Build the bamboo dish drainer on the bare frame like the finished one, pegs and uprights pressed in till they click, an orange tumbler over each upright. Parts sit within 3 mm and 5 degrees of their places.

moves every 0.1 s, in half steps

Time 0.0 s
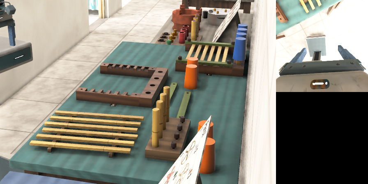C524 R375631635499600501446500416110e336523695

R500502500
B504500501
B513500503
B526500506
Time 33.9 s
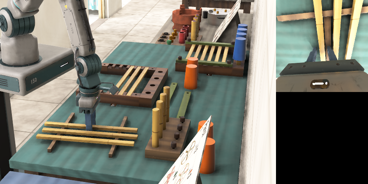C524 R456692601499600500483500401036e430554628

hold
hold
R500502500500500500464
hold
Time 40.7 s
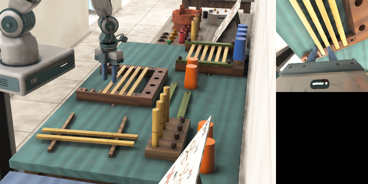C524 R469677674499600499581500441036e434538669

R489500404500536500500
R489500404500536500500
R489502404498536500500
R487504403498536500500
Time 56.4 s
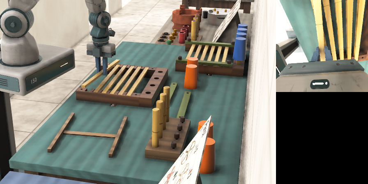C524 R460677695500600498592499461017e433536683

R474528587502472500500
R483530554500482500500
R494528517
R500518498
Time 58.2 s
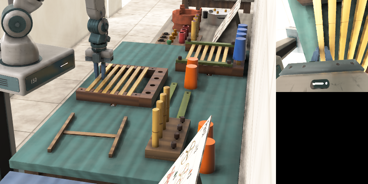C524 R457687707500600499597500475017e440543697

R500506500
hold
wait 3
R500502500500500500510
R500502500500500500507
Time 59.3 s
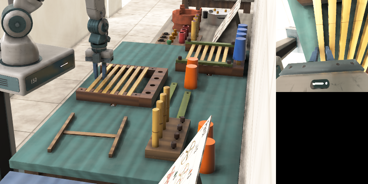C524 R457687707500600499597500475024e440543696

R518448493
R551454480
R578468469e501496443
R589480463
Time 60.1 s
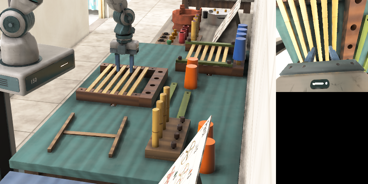C524 R486675694500600499597500475046e442543675

R591500464
R591504464
R592506462500500500500
R592508462
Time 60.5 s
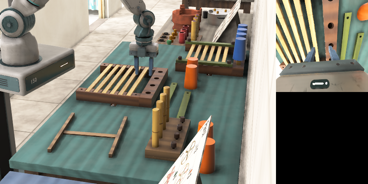C524 R506675686499600499597500475046e450551669

R591514464
R591520465
R578536469
R558560475
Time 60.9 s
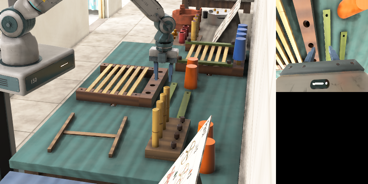C524 R524679678499600499597501475046e459564664

R536564485
R515548495
R502526500
hold
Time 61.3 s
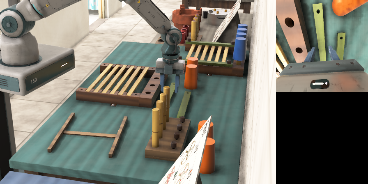C524 R529689676499600499597501475046e464573663

R498504500
hold
hold
hold
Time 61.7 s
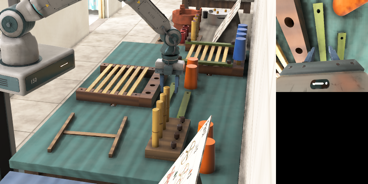C524 R529690676500600499597500475046e464573663

R500518500
R500530500
R500528500
R500516500
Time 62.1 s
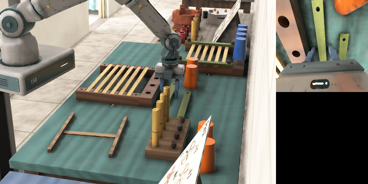C524 R529694676499600499597500475046e466576663

hold
hold
R498502500500500500460
R498502500500500500460
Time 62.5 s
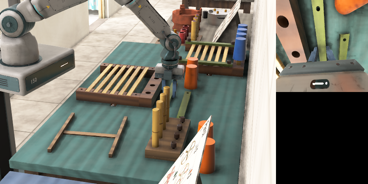C524 R529694676500600499597500475025e466576664

R500502500500500500471
hold
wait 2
R500464500
R497428504500504500500
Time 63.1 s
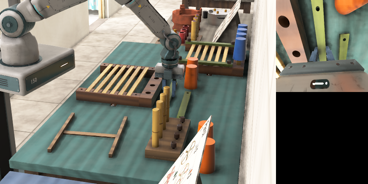C524 R529692676499600499597500475025e465574663

R483430521500516500500
R470456539500528500500
R465476550500536500500
R463484552500538500500
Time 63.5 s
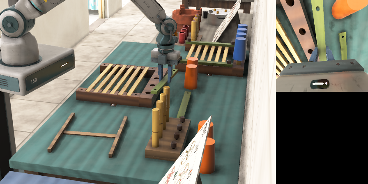C524 R524680683500600499590499457025e460563669

R463490552500538502500
R463492552502538502500
R463492552500538500500
R463492552500536500500
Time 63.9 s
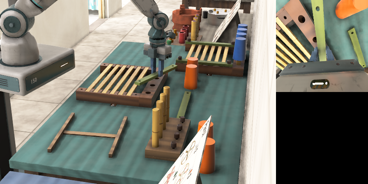C524 R516678694499600499574500433025e456558678

R463494552500536500500
R463496550500536500500
R463496552500538500500
R463498552500538502500
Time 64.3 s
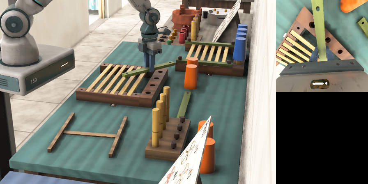C524 R508676706499600499552499415025e452553688

R463498552502536500500
R463498550502536500500
R461498549500538500500
R463500552500538500500
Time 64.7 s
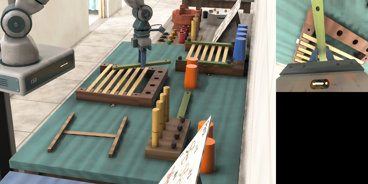C524 R501676717499600499526500403025e448550697

R463502552500536500500
R463504552500536500500
R463506552500538500500
R463508552500538500500
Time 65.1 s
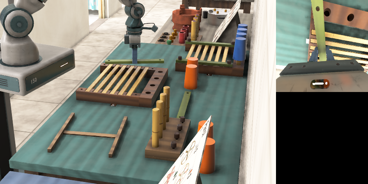C524 R494676727499600499502499400025e443549707

R463516550500536500500
R466524546500534500500
R480528529500520500500
R494526509
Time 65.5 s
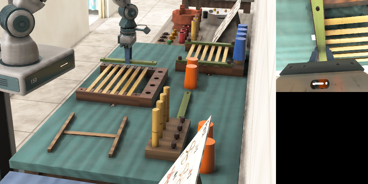C524 R487680738499600499475499403025e441551716

R498516498
R500506498502500500500
hold
R500502500
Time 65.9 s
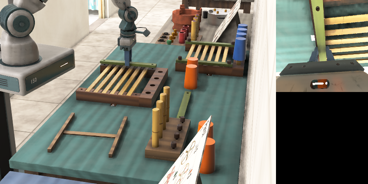C524 R486682738499600500475499403025e442552715

hold
hold
R500506498
R502510498
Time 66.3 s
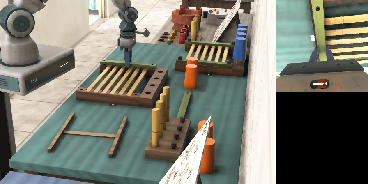C524 R486683738499600500475499403025e442552715

R502512498
R500510500
R498506500
hold
hold
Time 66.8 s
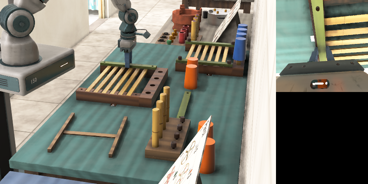C524 R487684738499600500475499403025e443553716

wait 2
R500502500498502500513
hold
R500502500500500500500
hold
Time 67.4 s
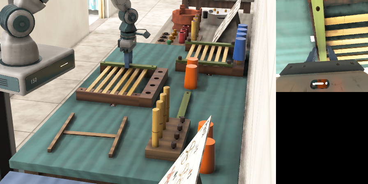C524 R487684738499600499474499403038e443553716

R500490500
R500466500
R509456484502506500500
R530464455502522500500
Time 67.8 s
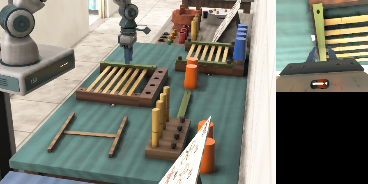C524 R487678737499600500473499404038e440550714

R544480434500534500500
R549492430500536500500
R547498428500536500508
R548502426500538500500
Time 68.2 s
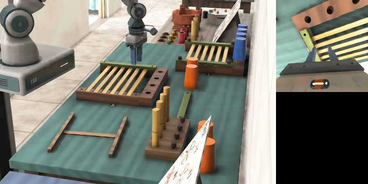C524 R497675722499600500449500414046e443549707

R549504428500538500500
R549506428498536500500
R549506428498538500500
R547506428500538500500
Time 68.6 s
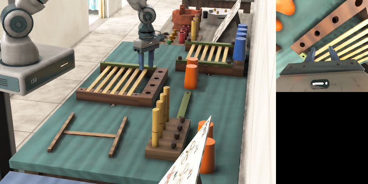C524 R507676706499600500426499432046e449553702

R547508428500536500500
R547508428500536500500
R547510428500538498500
R547510428500538498500
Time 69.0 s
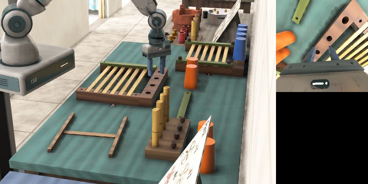C524 R517677690499600501410499456046e455558696

R548510426500536500500
R549512428500536500500
R549512428498538500500
R547514430500538500500
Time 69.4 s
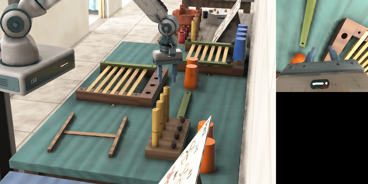C524 R527679674499600500402499483046e461566690

R547516428500536498500
R548518426500536498500
R547522428500536500500
R547532432500536500500
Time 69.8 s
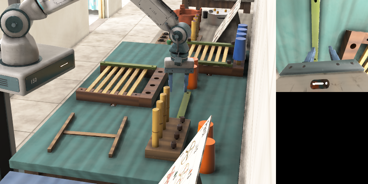C524 R537683658499600501401499510046e468577682

R535536448498528500500
R517534475
R503522495500502498500
R500512500500500498500
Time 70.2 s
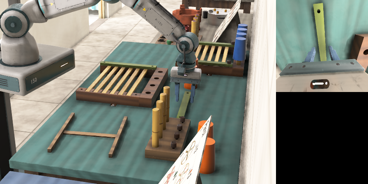C524 R542689651499600501403499523046e472586677

R500504500
hold
hold
hold
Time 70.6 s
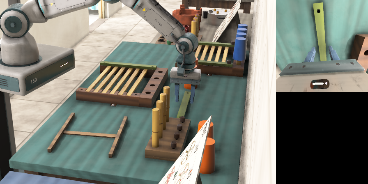C524 R542689651499600500403499523046e472586678

R500516502
R500530502
R500528500
R500516500
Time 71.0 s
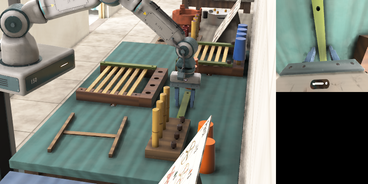C524 R542694651499600500403499523046e472589677

R498508500
hold
R500502500
R500500500500500500460
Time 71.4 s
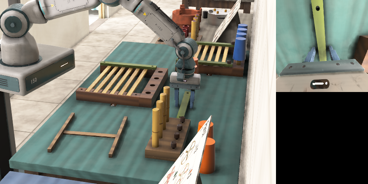C524 R542694651499600500403499523046e473589677

R500502500500500500460
R500502500500500500474
hold
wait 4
R500464500
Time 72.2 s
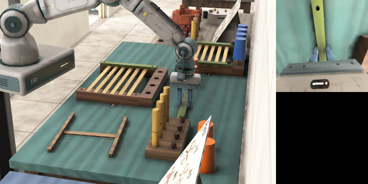C524 R542694651499600500403499523025e473589677

R496428501500498500500
R474430505500484500500
R449456508500470502500
R439474508500466502500
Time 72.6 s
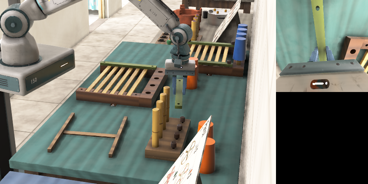C524 R535681653499600500400499508025e467576679

R437484510500464500500
R437490510500462500500
R437490510500462502500
R439492510500464502500
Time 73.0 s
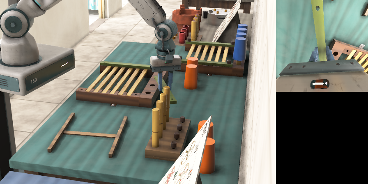C524 R521678655499600500402499480025e460563679

R439494510500464502500
R437494510502464500500
R437494510502464500500
R436496511500464502500
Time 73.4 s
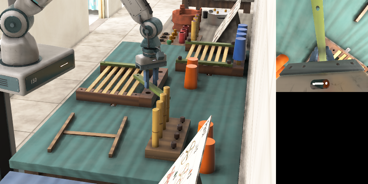C524 R508676658499600500411500454025e453554677

R439498510500464502500
R439498510500462500500
R439498510500462500500
R436500511500464500500
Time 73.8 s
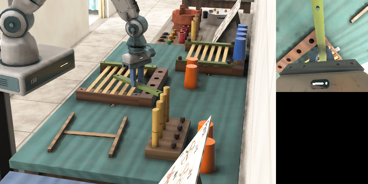C524 R496676660499600500426500433025e446547675

R439500510500464502500
R439502510500464502500
R437504510500464500500
R437504510500464500500
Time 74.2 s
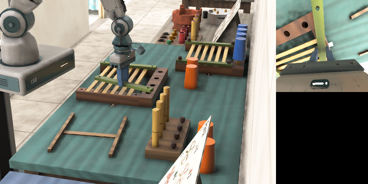C524 R481676663499600500450499413025e440541674

R438506512500464502500
R439516510500464502500
R443524509500466500500
R464528505500480500500
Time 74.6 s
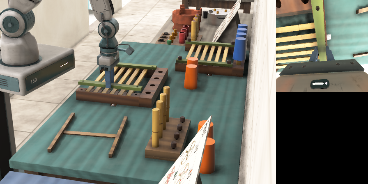C524 R468679665499600499473499404025e436539672

R487528502
R500518502
hold
R500502500
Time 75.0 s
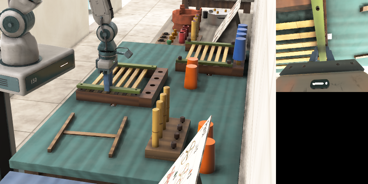C524 R468682666499600499474499403025e439541672

hold
hold
hold
R498502500500498500500
R498504498
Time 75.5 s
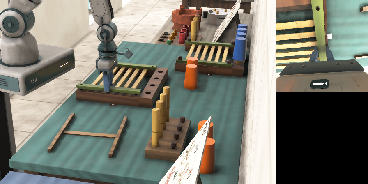C524 R468682666499600499475499403025e439541671

R498506498500498500500
R500508500
R500510500
R500510500
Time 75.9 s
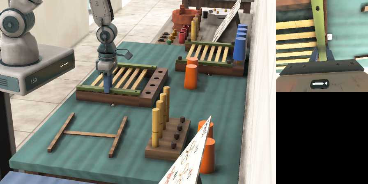C524 R468684665499600499475499403025e440542671

hold
hold
R500502500
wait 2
R500502500500500500513
hold
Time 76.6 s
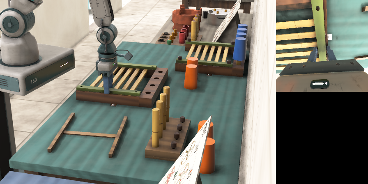C524 R468684665499600499475499403038e441543671

hold
hold
R500478500
R500432500
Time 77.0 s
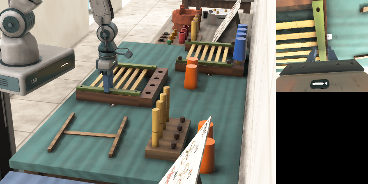C524 R468680665499600499475499403038e439541671

R512408490500498500500
R535418470500492500500
R557442448500488500500
R572458437500484500500e502504478
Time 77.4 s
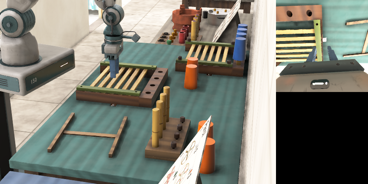C524 R476664657499600499482499402038e427534670

R577466434500482500497
R579470432500484500500
R580474429500484500500
R580478431500482500500
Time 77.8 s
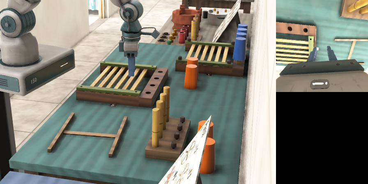C524 R493657642499600500495500400035e432538663

R581480431500482500500
R581482431500482500500
R581484431500484500500
R581486431498484498500
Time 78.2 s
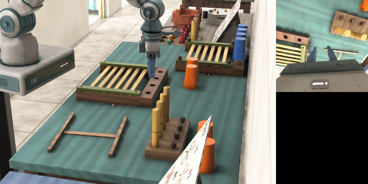C524 R508653629498600500507500400035e441547655

R582492429498482498500
R580496429500482500500
R582506429500482500500
R581518431500482498500
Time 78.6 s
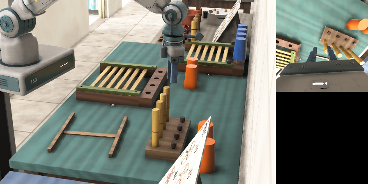C524 R526652613498600500520500402035e451562645

R567544444500486498500
R540576465498492498500
R520600484
R507608495
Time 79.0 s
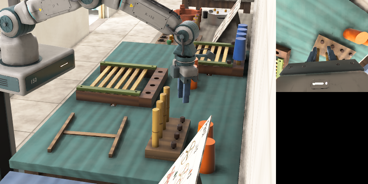C524 R536669604499600500527500404035e460582639

R502592500
R500558500
R500528500
hold
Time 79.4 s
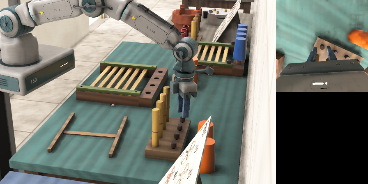C524 R536680604499600500527500404035e462588638

hold
hold
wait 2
R500518500
R500530500
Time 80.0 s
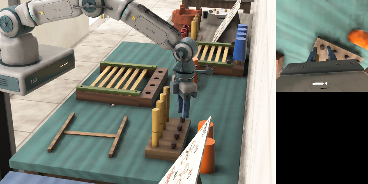C524 R536681604499600499527500404035e462589638

R500528500
R500514500
R498506500
hold
